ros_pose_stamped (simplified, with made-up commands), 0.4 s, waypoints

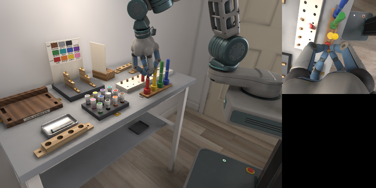R 497 189 118, -6 -25 -97, -75 66 -12, 12, tips 0 -16 158, 16 0 158, 0 15 157, -15 0 156. Base. Camera 173 850 408, 41 -77 -48, -87 -49 4
pose: {position: {x: 0.4974, y: 0.1890, z: 0.1184}, orientation: {x: 0.402, y: -0.906, z: 0.103, w: 0.080}}
gripper: {position: 0.0116}
thumb: {thumb_x: 0.0000, thumb_y: -0.0156, thumb_z: 0.1576}
index: {index_x: 0.0156, index_y: 0.0000, index_z: 0.1584}
middle: {middle_x: 0.0000, middle_y: 0.0151, middle_z: 0.1570}
ring: {ring_x: -0.0152, ring_y: 0.0000, ring_z: 0.1563}
base: {forward: 0.0000, left: 0.0000, turn_left: 0.000}

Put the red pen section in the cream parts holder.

pose: {position: {x: 0.4966, y: 0.1883, z: 0.1249}, orientation: {x: 0.022, y: -0.991, z: 0.126, w: 0.034}}
gripper: {position: 0.0179}
thumb: {thumb_x: 0.0000, thumb_y: -0.0172, thumb_z: 0.1576}
index: {index_x: 0.0189, index_y: 0.0000, index_z: 0.1579}
middle: {middle_x: 0.0000, middle_y: 0.0180, middle_z: 0.1569}
ring: {ring_x: -0.0169, ring_y: 0.0000, ring_z: 0.1562}
